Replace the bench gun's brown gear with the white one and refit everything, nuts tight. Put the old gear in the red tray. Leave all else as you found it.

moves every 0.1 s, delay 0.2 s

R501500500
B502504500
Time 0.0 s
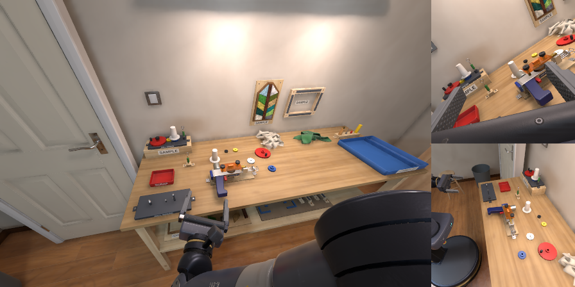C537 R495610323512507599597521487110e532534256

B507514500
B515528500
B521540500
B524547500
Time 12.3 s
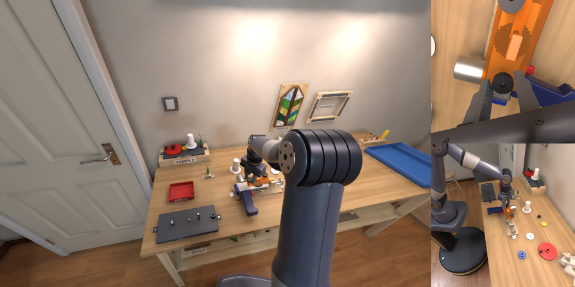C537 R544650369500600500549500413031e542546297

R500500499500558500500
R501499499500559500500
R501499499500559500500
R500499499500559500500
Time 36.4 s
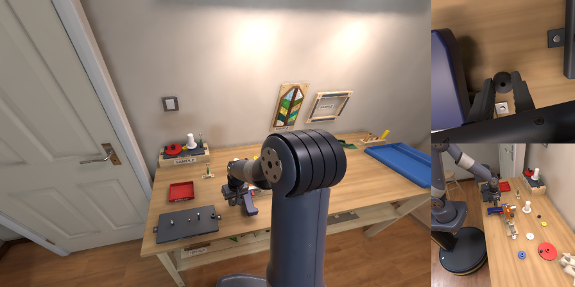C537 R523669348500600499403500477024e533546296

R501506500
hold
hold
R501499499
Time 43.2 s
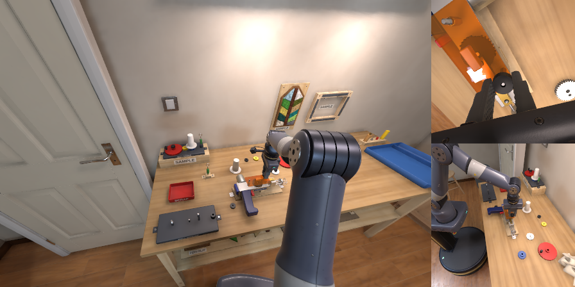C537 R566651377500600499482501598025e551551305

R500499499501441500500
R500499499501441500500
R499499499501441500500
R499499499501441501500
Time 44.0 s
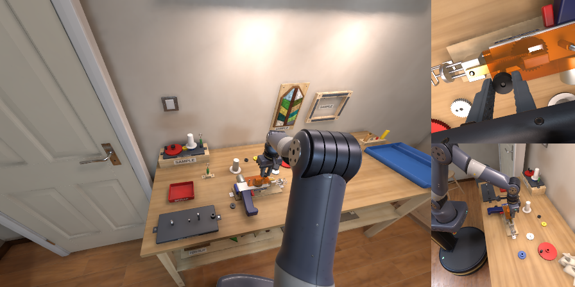C537 R566650377500600500408500461025e551551304

R499499499500441500500
R499499499500441500500
R499499499501442500500
R499499499501441500500
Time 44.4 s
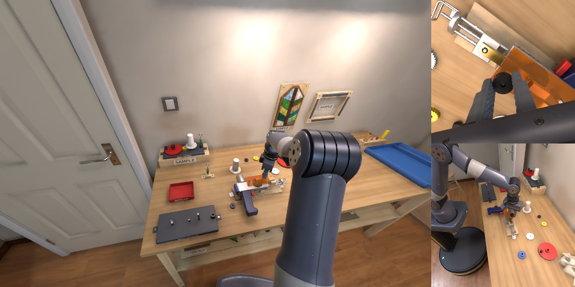C537 R566650377500600500474500403025e551551304

R499499499501441500500
R499499499501441500500
R499499499501441500500
R499499499501446500500
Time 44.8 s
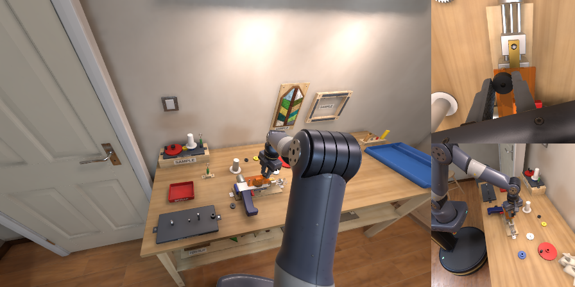C537 R566650377500600500559499420025e551551304

R499499499500465500500
R499499499500488500500
hold
hold
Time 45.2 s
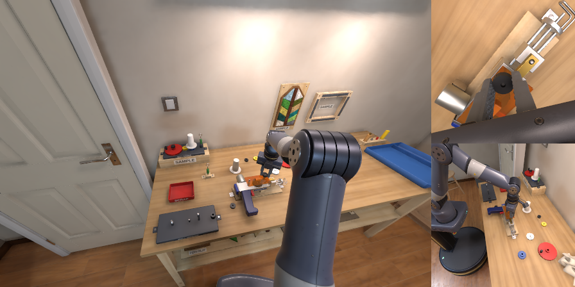C537 R566650377500600500592500460025e551551304

R499499499500525501510
R499499499500550501506
R500499499500560500500
R501499499500559500500
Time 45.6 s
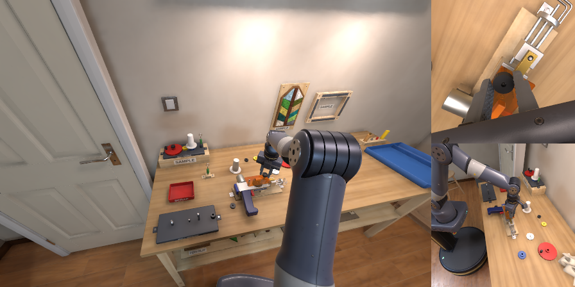C537 R566650377500600500571500430032e551551304

R500499499500559500500
R500500499499559501500
R500500499499559501500
R501499499500559500500
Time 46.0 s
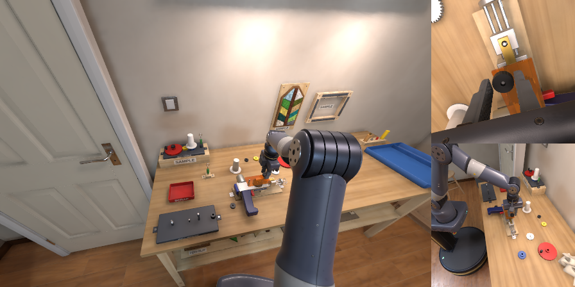C537 R566650377500600500489500401031e551551304

R501499499500559500500
R500499499500560500500
R500500499499558500500
R500499499500559501500
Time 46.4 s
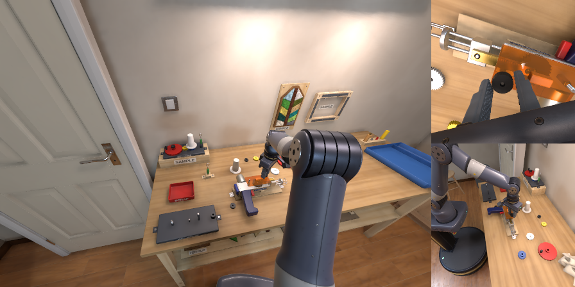C537 R566650377500600500415500447031e551551304

R500499499500559501500
R500499499500559500500
R500500499500559500500
R500500499500559500500
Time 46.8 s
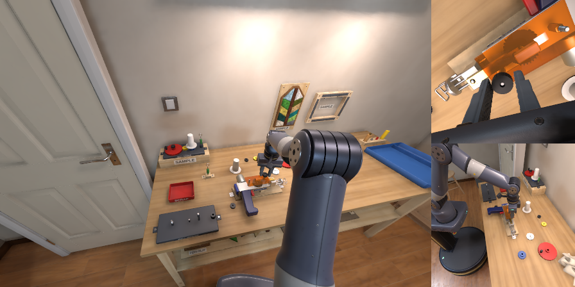C537 R566650377500600500406500533031e551551304

R501499499500559501500
R501499499500559501500
R500499499500559500500
R500499499499559500500
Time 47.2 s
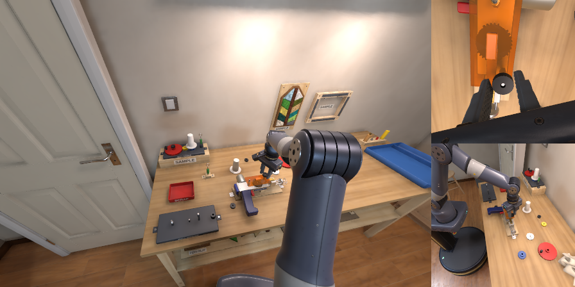C537 R566650377500600500457500590031e551551304

R500499499500559501500
R501500500500559500500
R500500499500559500500
R500500499500559500500
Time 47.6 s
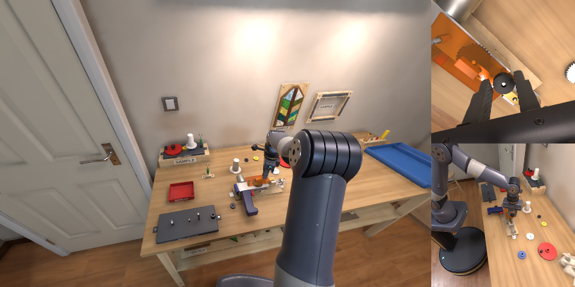C537 R566650377500600500553500584031e551551304

R500499499500560500500
R500499499500555500469
R500499499500533500500
R500499499500511500500
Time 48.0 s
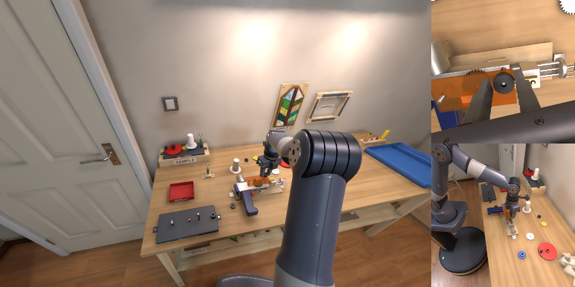C537 R566650377500600500599500513027e551551304

R499499499500502501500
hold
hold
R500499499500474500500
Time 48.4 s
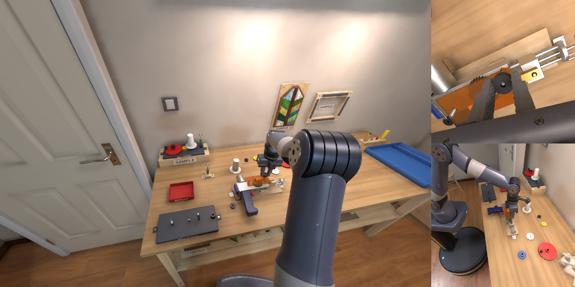C537 R566650377500600500600500502024e551551304

R500499499500449500500
R500499499500442500500
R500499499500442500500
R500499499501441500500
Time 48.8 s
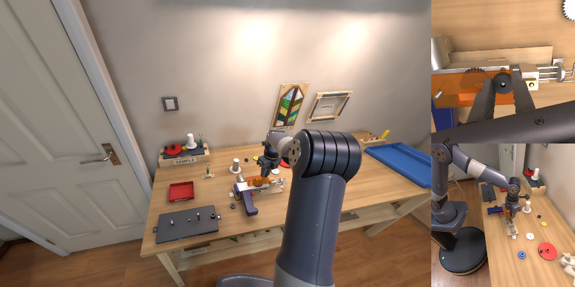C537 R566650377500600500581500558024e551551304

R500499499501441500500
R500499499501441500500
R500499499501441500500
R500499499501441500500
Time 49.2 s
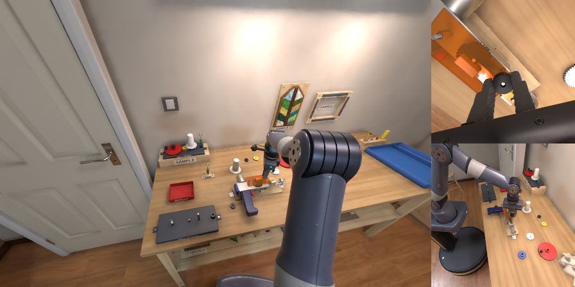C537 R566650377500600500505500600024e551551304

R500499499501441500500
R500499499501440500500
R500499499501441500500
R500499499501441500500
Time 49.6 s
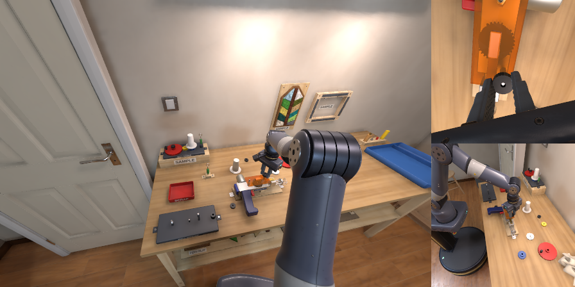C537 R566650377500600500425500566024e551551304

R499499499501441500500
R499499499501441500500
R499499499501440500500
R499499499501441500500
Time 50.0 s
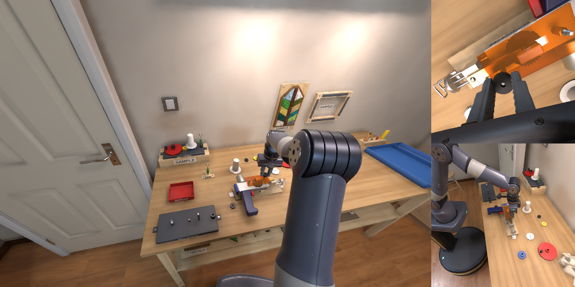C537 R566650377500600500402500482024e551551304

R499499499501442500500
R499499499501441500500
R499499499501441500500
R499499499501440500500
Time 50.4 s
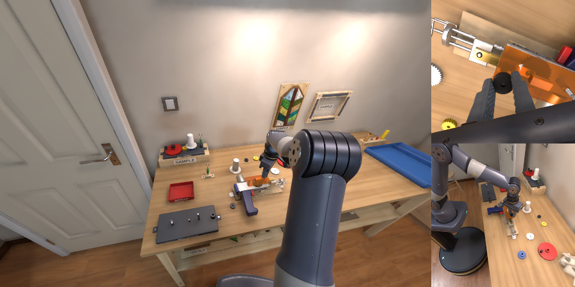C537 R566650377500600500453500412024e551551304

R499499499501440500500
R499499499501441500500
R499499499501441500500
R499499499501441500500
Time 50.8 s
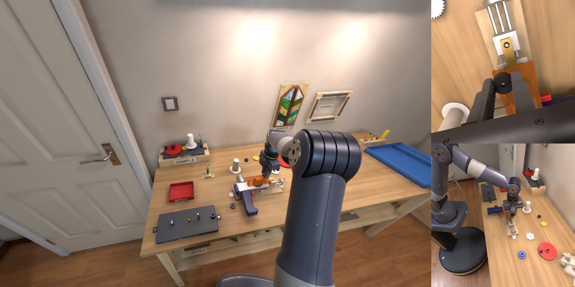C537 R566650377500600499540499408024e551551304

R499499499501445500500
R499499499501466500500
R499499499500488501500
hold
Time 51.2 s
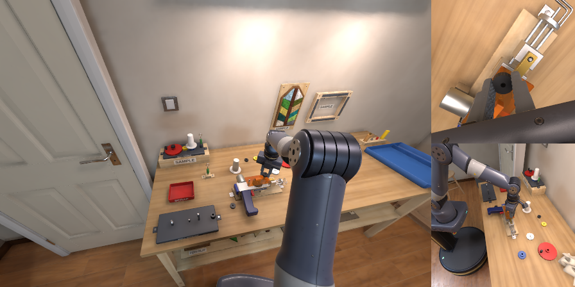C537 R566650377501600500591499459024e551551304

hold
R499499499500525501510
R499499499500550501507
R500499499500559501500
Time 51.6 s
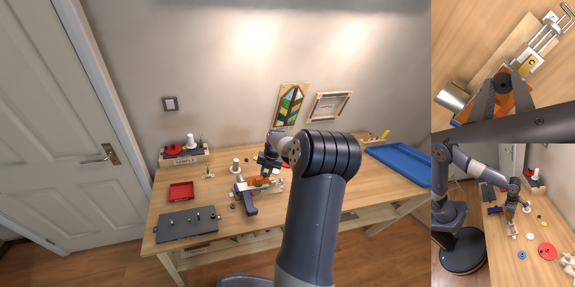C537 R566650377500600500585500448028e551551304

R501499499500560500500
R500499499500559500500
R500499499500559500500
R500499499500559501500
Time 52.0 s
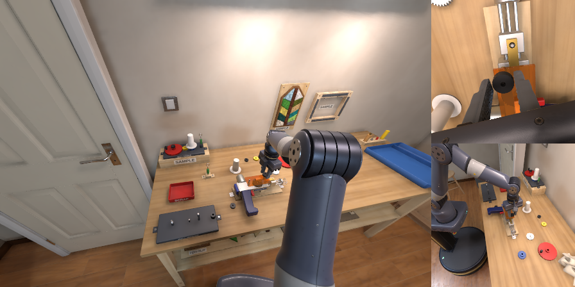C537 R566650377500600500512500401031e551551304

R500500499500559501500
R501500499499559500500
R501499499499559500500
R500499499500559501500
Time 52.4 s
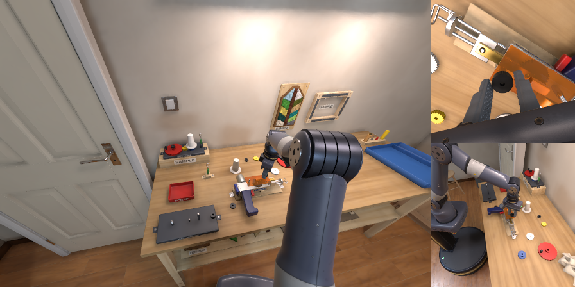C537 R566650377500600500438500421031e551551304

R500499499500558501500
R500499499500559500500
R500500499500559500500
R500500499500559500500
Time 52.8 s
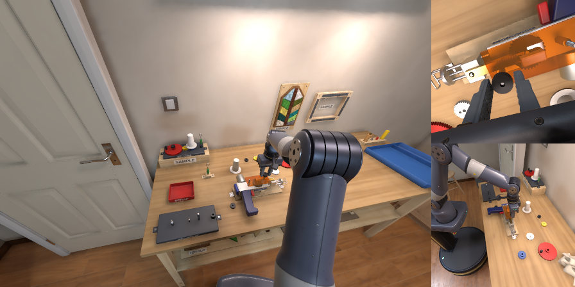C537 R566650377500600500401500510031e551551304

R500499499500559501500
R500499499500559501500
R501499498499559500500
R501500499499559500500
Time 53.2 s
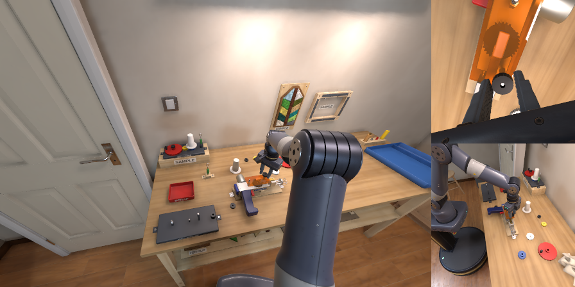C537 R566650377500600500437500578031e551551304

R500500499500559500500
R500499499500559500500
R500499499500559500500
R500499499500560500500
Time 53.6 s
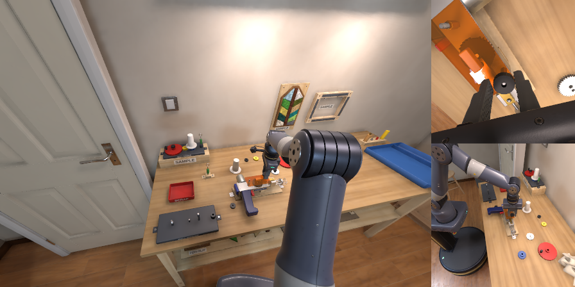C537 R566650377500600500532500595031e551551304

R500499499500559500500
R500499499500559500500
R500499499500554500469
R500499499500534500500
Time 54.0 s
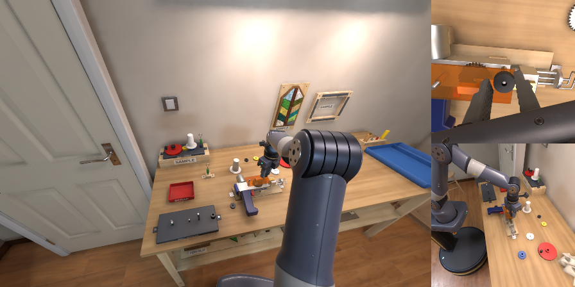C537 R566650377500600499595500533031e551551304

hold
hold
hold
hold
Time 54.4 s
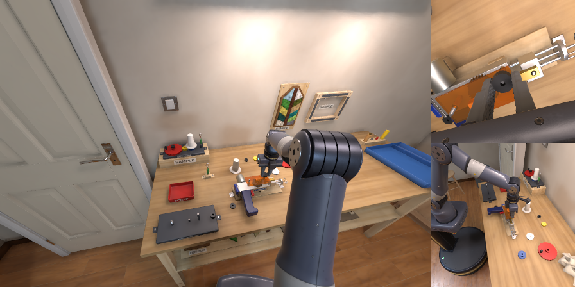C537 R566650377500600500600500503025e551551304

R499499499501475500500
R499499499501450500500
R499499499500440500500
R499499499500440500500
R499499499500440500500
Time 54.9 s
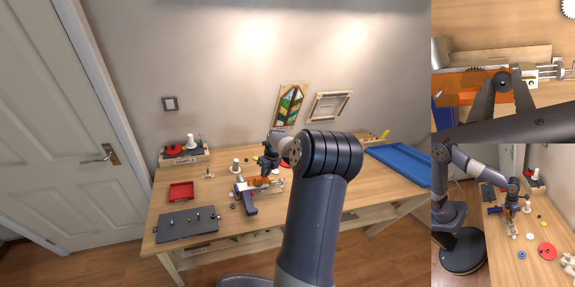C537 R566650377500600500582500558025e551551304

R498499499500440500500
R498499499500439500500
R498499498501440500500
R499499498501440500500
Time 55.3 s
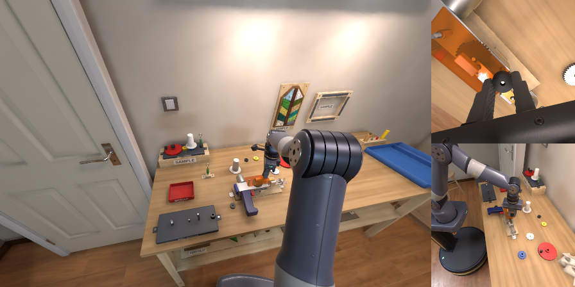C537 R566650377500600500506500600024e551551304

R499499498500440500500
R499499498500439500500
R499499498500439500500
R499499497500439500500
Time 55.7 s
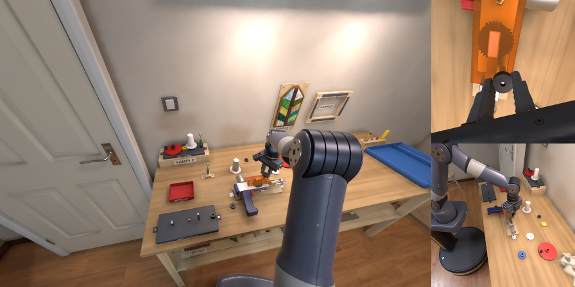C537 R566650377500600500426500567024e551551304

R499499497500439500500
R499499497500440500500
R499499497500440500500
R499499497500439500500
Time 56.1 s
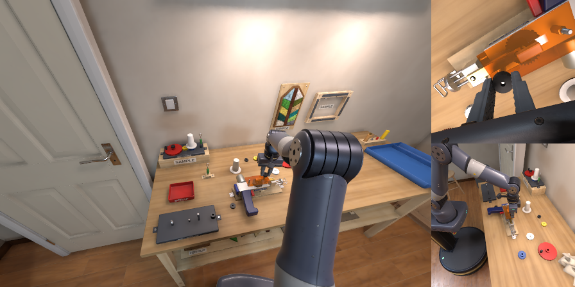C537 R566650377500600500401500484024e551551304

R499499497500439499500
R500499497500439499500
R500499498500440499500
R500499498500440499500
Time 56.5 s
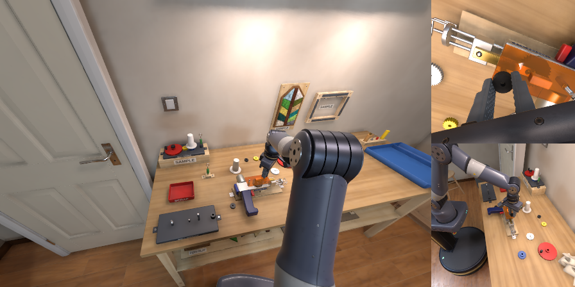C537 R566650377500600500453500412024e551551304

R500499498500439499500
R500499498501440499500
R500499498501439500500
R500499498500439500500
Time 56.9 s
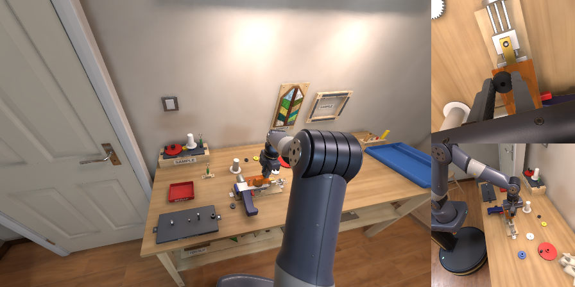C537 R566650377500600500538500408024e551551304

R500499498500443500500
R500499498501465500500
R499499498501487500500
hold
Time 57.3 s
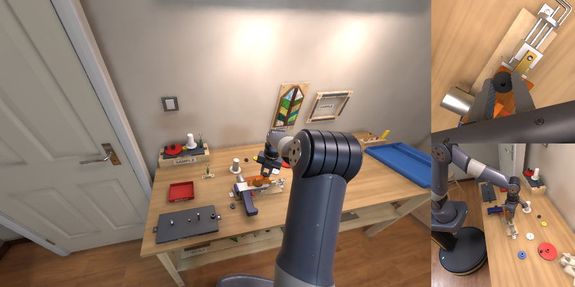C537 R566650377500600500591500458024e551551304

hold
R500499499500500500500
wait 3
R500499499500524501510
R499499498500549501507
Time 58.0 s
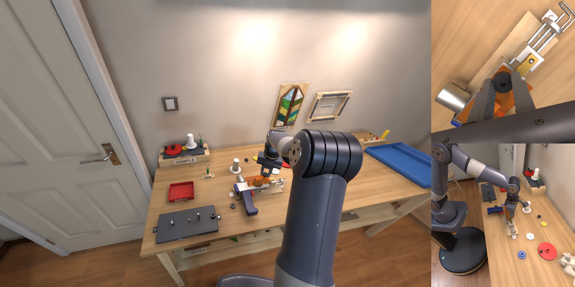C537 R566650377500600500592500460024e551551304

R500499498500558500500
R500500499500559500500
R500500499500559501500
R500500499499559501500
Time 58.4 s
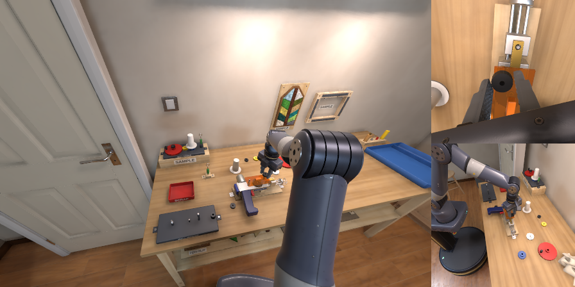C537 R566650377500600500544500410031e551551304

R501499499499559500500
R501499499500560500500
R500499499500559500500
R500500499500559500500
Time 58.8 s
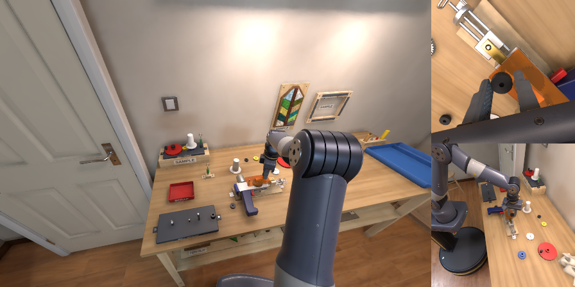C537 R566650377500600500447500415031e551551304

R500500500500559500500
R500499499500559501500
R500499499500559501500
R500500499500559501500
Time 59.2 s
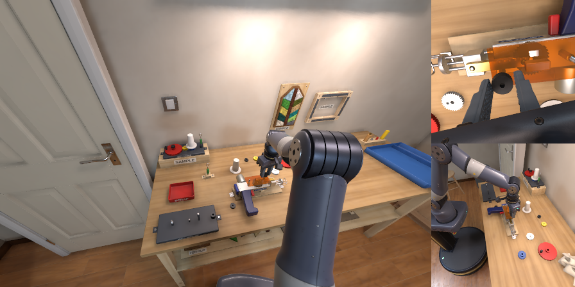C537 R566650377500600500401500488031e551551304

R500500499499559500500
R501499499499559500500
R500499499500560500500
R500499499501560500500
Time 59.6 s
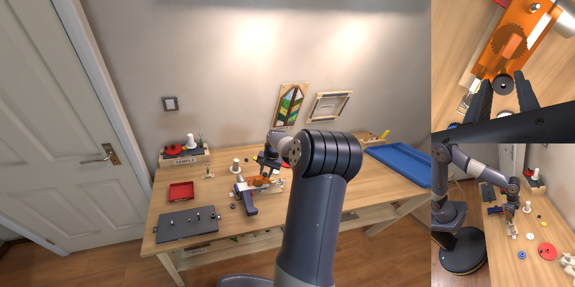C537 R566650377500600499421501562031e551551304

R500500499500559501500
R500500499500559501500
R501499500500559500500
R500499499500559500500
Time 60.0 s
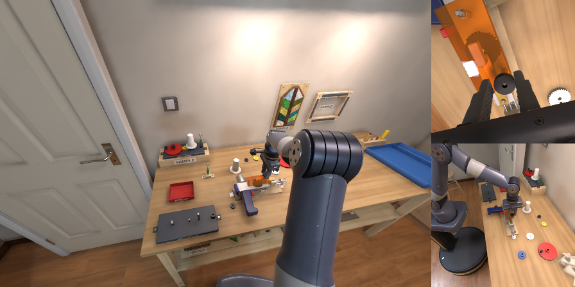C537 R566650377500600500511500599031e551551304

R500500499500559500500
R500499499500559500500
R500499499500560501500
R500499499500554501469
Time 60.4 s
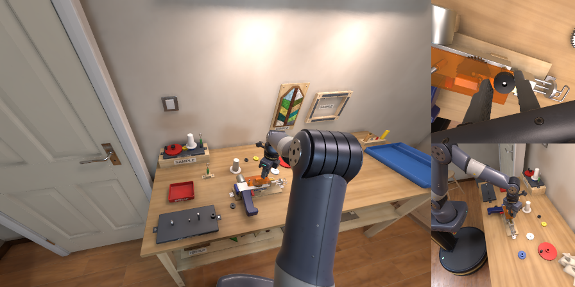C537 R566650377500600500585500553031e551551304

R501500499500534500500
R500500499500512500500
hold
hold
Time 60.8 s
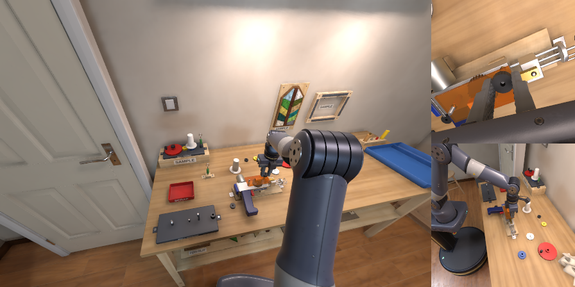C537 R566650377500600500600500503024e551551304

hold
R499500499500475500500
R499500499500450500500
R499499499500441500500
R499499499500440500500
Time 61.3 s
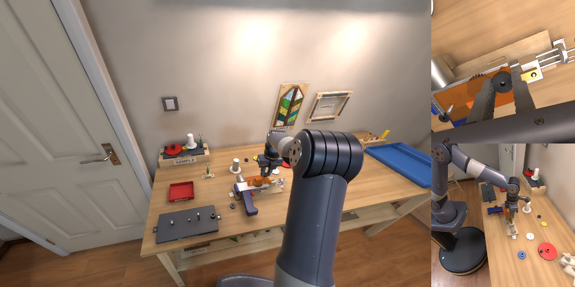C537 R566650377500600500596500528024e551551304

R499499499500441500500
R498499499500441500500
R498499499501440500500
R498499498501440500500
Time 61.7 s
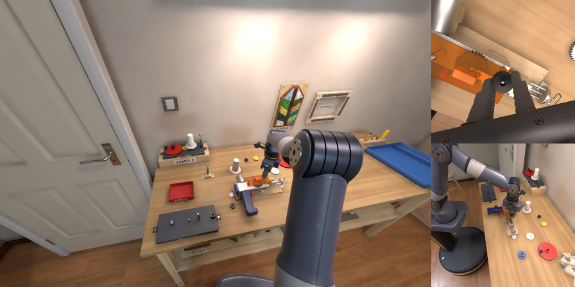C537 R566650377500600500538500592024e551551304

R498499498501440500500
R498499498500440500500
R498499497500440500500
R498499497500439500500
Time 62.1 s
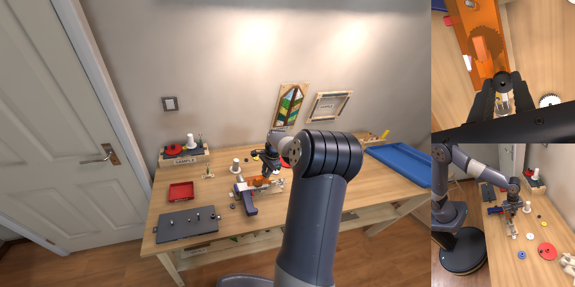C537 R566650377500600500452500588024e551551304

R498499497500440500500
R499499497500440500500
R499499497500440500500
R499499497500441500500
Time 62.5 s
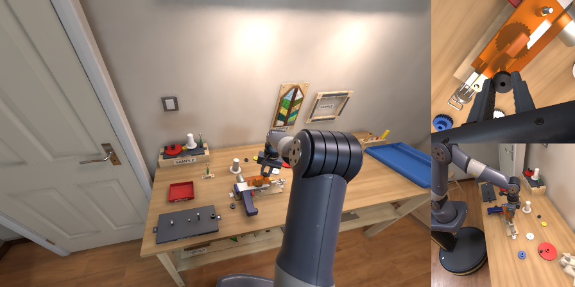C537 R566650377500600501401500516024e551551304

R499499497500440500500
R500499497500440500500
R500499497500441499500
R500499497500441499500
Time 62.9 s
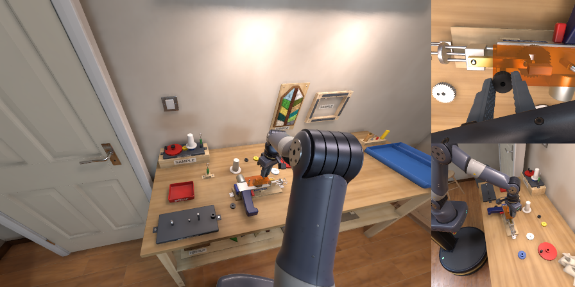C537 R566650377500600500426500432024e551551304

R500499497500439499500
R500499498500440499500
R500499498501440499500
R500499498501440500500
